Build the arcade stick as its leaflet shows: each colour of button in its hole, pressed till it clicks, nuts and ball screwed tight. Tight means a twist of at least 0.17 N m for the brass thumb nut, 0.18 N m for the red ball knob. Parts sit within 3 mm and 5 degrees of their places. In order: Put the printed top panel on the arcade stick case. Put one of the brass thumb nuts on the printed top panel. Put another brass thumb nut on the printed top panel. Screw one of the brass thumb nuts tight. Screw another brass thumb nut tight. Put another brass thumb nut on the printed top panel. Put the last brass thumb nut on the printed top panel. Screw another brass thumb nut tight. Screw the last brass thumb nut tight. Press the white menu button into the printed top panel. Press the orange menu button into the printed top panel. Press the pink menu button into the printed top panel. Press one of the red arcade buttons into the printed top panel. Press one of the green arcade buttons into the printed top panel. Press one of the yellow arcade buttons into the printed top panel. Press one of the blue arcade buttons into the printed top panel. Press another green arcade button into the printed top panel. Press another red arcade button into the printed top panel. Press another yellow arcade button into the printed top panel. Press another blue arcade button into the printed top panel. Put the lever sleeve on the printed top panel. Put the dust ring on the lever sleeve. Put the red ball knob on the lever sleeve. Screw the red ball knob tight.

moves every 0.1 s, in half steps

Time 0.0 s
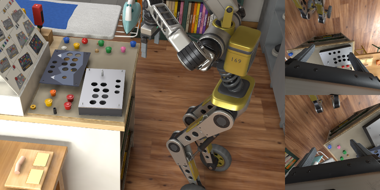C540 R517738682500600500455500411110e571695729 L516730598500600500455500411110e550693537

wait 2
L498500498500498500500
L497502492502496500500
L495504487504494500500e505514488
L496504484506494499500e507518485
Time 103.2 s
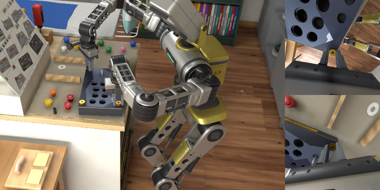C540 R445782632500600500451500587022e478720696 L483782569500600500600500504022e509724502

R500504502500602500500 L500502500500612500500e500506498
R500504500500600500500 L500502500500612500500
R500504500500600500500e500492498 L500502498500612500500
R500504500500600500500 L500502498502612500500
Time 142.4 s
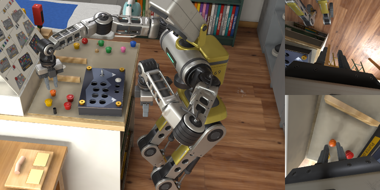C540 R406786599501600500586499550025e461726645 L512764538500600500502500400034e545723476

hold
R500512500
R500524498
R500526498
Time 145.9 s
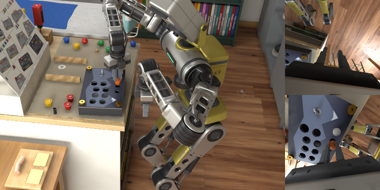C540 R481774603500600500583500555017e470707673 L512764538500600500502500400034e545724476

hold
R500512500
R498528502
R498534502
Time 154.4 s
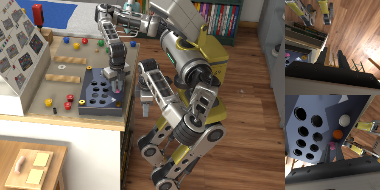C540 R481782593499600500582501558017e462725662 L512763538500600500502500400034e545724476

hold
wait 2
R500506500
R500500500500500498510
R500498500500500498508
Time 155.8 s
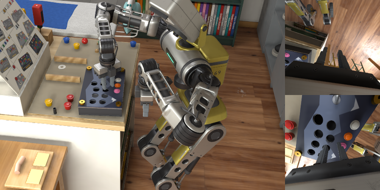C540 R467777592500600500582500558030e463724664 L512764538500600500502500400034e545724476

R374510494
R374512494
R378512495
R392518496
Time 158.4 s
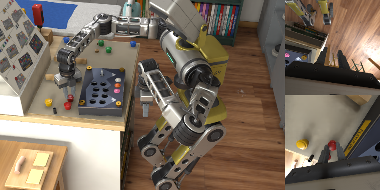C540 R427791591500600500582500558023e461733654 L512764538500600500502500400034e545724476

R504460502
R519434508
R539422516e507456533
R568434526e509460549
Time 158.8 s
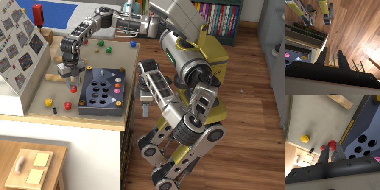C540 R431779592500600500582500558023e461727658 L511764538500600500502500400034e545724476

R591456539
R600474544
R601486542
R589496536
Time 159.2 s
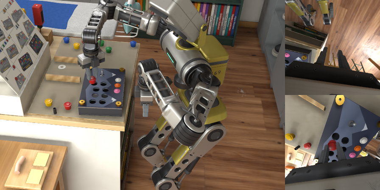C540 R452772601499600500582501558023e465723672 L512764538500600500502500400034e545724476

R573502531
R550510521
R527514511
R512512503
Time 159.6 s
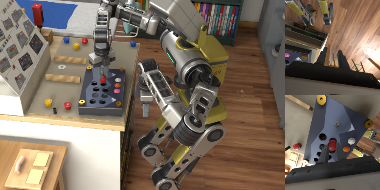C540 R464773606500600500582500558023e466723678 L512764538500600500502500400034e545724476

hold
hold
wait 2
R500514500
R500528502
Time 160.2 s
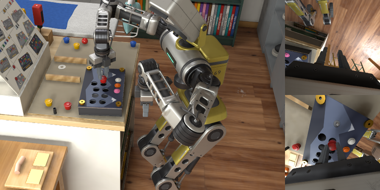C540 R464775606500600500582500558023e466724678 L512764538500600500502500400034e545724476

R498534502
R498532500
R500530500
R500528500
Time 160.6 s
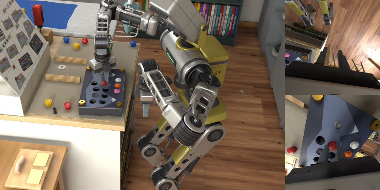C540 R464782606500600500582500558023e466728678 L512764538500600500502500400034e545724476

R500516500
hold
hold
hold
R500506500
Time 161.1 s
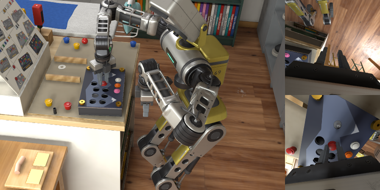C540 R464782606500600500582500558023e466728678 L512764538500600500502500400034e545724476

R500500500500500500510
R500498500500500500507
hold
hold
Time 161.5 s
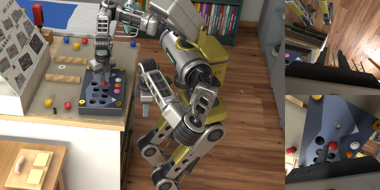C540 R464782606500600500582500558030e466728678 L512764538500600500502500400034e545724476

R500496502
R499482506
R501464516e509478513
R500456546
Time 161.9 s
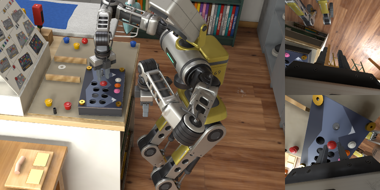C540 R464777609500600500582500558030e467725680 L512764538500600500502500400034e545724476

R499456578
R500470602
R500486612
R499504616
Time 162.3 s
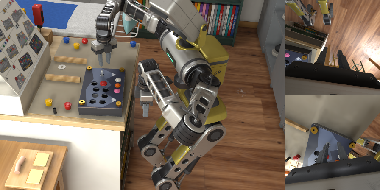C540 R464772631500600499582501558030e478726699 L512764538500600500502500400034e545724476

R499516616
R501522619
R501522617
R499522616
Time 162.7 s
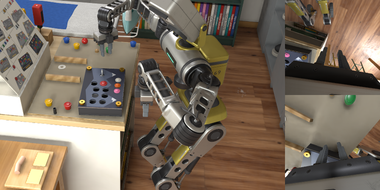C540 R464776657500600499582500558030e499732716 L512764538500600500502500400034e545724476

R499522616
R499522614
R500522610e585520520
R499522596e567518514
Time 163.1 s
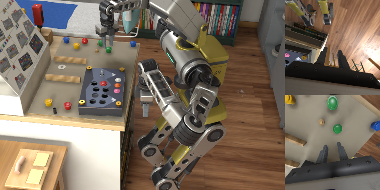C540 R464781682500600499582500558030e520737724 L512764538500600500502500400034e545724476

R499522576e549514509
R499522550
R500520526
R499514510
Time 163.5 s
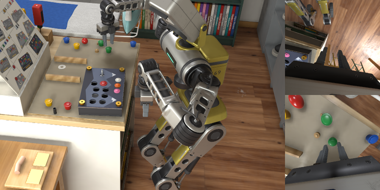C540 R464786691500600500582500558030e527739725 L512764538500600500502500400034e545724476

R500504504
hold
hold
hold
R498512500
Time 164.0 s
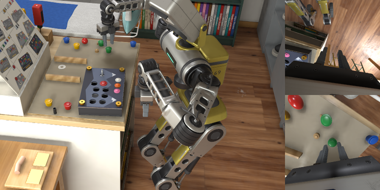C540 R464786692500600500582500558030e528738725 L512764538500600500502500400034e545724476

R498524500
R500526502
R500522502
R500514500
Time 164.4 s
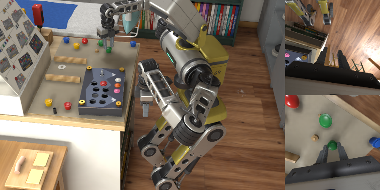C540 R464791692500600500582500558030e528738725 L512764538500600500502500400034e545724476

hold
hold
R500500500500498500481
hold
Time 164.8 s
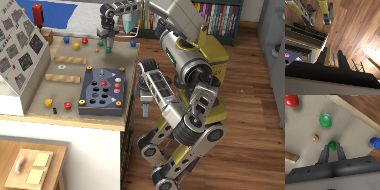C540 R464791692500600500581500558023e528738725 L512764538500600500502500400034e545724476

hold
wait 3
R501480494
R502458482
R501448448
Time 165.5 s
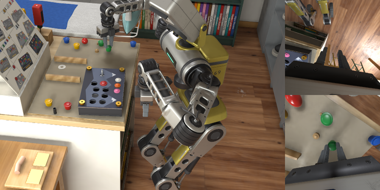C540 R464787690500600500581500558023e527738725 L512764538500600500502500400034e545724476

R502448412
R502456390
R503464380500500500500
R504466376
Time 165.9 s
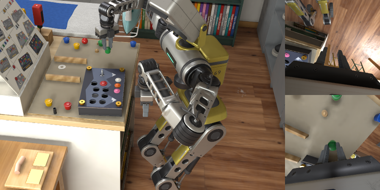C540 R464778671500600501581500558023e511735722 L512764538500600500502500400034e545724476

R504466376
R505466378e395466436
R505466378e401458424
R504468376e406456411
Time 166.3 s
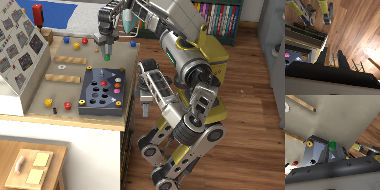C540 R465770644500600501581500559023e487727708 L511764538500600500502500400034e545723476

R504474376e413462398
R504488374e424468392
R504504374
R504514374
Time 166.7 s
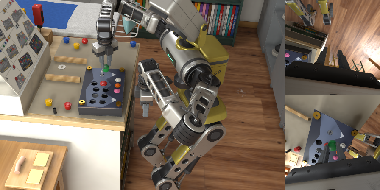C540 R466766613500600501581500558023e470720684 L512764538500600500502500400034e545723476

R503520378
R502522392
R500524410
R500524440
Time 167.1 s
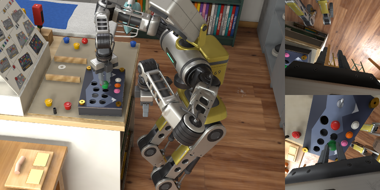C540 R467771589500600501581499558023e463720661 L512764538500600500502500400034e545723476

R499524468
R497514488
hold
hold
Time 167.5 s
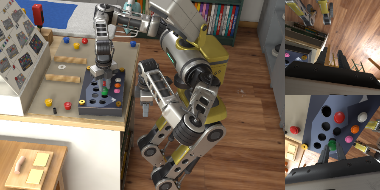C540 R467774585500600500581500558023e462721657 L512764538500600500502500400034e545723476

hold
hold
R500514500
R500530502
R500534502500502500500
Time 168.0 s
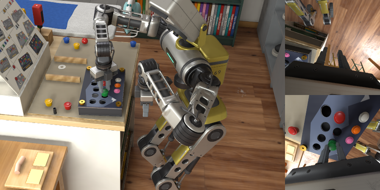C540 R467777585500600500581500558023e462723657 L512764538500600500502500400034e545723476

R500532500
R500530500
R500526500
R500516500
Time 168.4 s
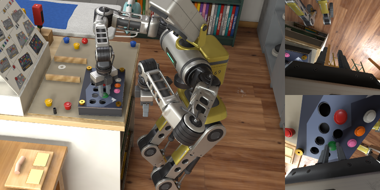C540 R467782585500600500582500558023e461726657 L512763538500600500502500400034e545723476

hold
R500516500
hold
R500514500
R500508500
R502502500500500500510
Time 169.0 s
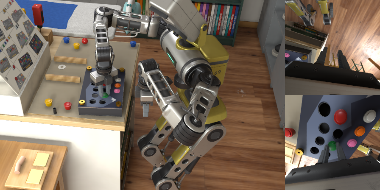C540 R467782585500600500582500558028e461726657 L512764538500600500502500400034e545724476

R502500500500500500507
R502496502
R495482510
R490464521
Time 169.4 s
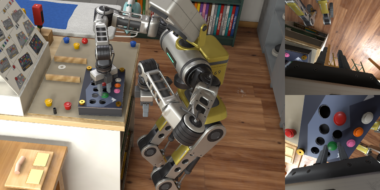C540 R467780586500600500582500558030e462725658 L512764538500600500502500400034e545724476

R477462554
R464468589e520484588
R456476608
R453482614
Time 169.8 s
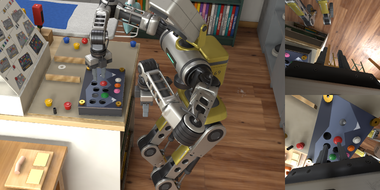C540 R460774603499600500582501558030e466722675 L512764538500600500502500400034e545724476

R453488616
R453494616
R451502616
R451512616
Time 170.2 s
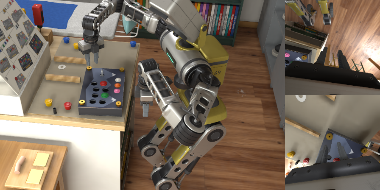C540 R450772628500600500582500558030e476726695 L512764538500600500502500400034e545724476

R451516614
R453518614
R453518614e546510544
R453518616e541506536
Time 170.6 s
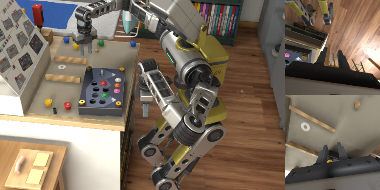C540 R438776657500600500582500558030e487730707 L512764538500600500502500400034e545724476

R451516616
R451518614
R451518614
R454518610
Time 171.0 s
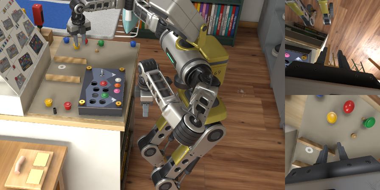C540 R427780682500600500582500558030e492732712 L512764538500600500502500400034e545724476

R459518599
R466518581
R477520552
R485520527
